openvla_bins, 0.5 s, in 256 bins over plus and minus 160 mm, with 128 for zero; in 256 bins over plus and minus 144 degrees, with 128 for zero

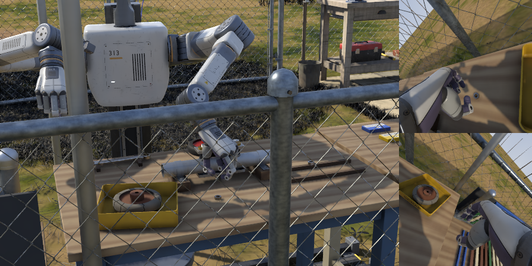R -363 -37 1502, 2 95 31, 17 31 -94, 45, tips 15 17 124, 24 76 126, 6 77 125, -10 40 66, -21 39 59. L 51 121 1517, 2 95 32, -73 -20 65, 12, tips 17 -28 107, 18 -66 108, 6 -43 74, -10 -40 66, -21 -39 60. Base. Camera 651, -2 -95 -31

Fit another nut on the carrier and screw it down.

128 128 128 128 128 128 118 128 128 128 128 128 128 128 128 128 128 128 128 128 128 128 128 133 130 128 128 128 30 128 128 128 128 128 128 128 128 128 128 128 128 128 128 128 128 128 128
